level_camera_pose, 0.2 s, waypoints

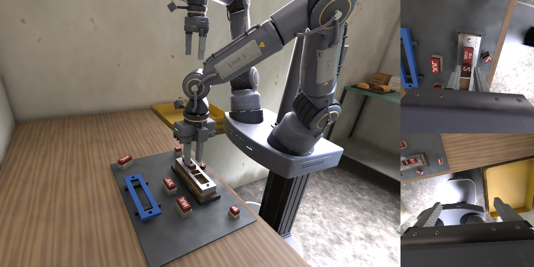R -15 92 864, 0 100 0, -41 0 91, 110. L 4 355 561, 0 100 0, 85 0 52, 27. Camera 1295, 3 43 90, 100 -7 0
R496523466500600500459500591110 L501589390500600500585500552027

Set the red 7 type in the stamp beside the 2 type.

L503587393500600500574500567026
